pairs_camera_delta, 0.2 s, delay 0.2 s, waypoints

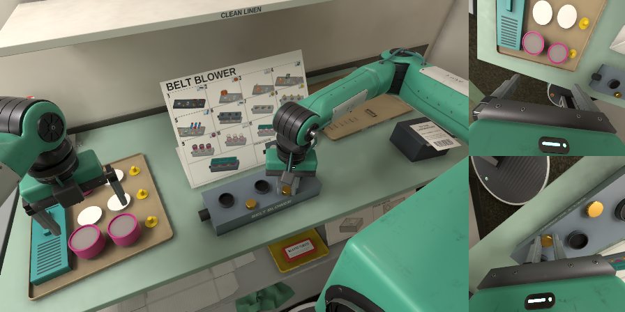R 132 84 689, 4 72 69, -100 -2 8, 23. L -270 106 509, 4 71 70, 85 -39 35, 110. Base. Camera 610, -4 -71 -70

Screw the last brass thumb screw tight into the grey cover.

R: position x=+0 y=+1 z=+2 rotation rx=+2.2 ry=+31.1 rz=+30.1 grip=-23 | L: position x=+0 y=+0 z=+1 rotation rx=+0.0 ry=+0.0 rz=+0.0 | base forward=+0 left=-1 turn_left=+0.1
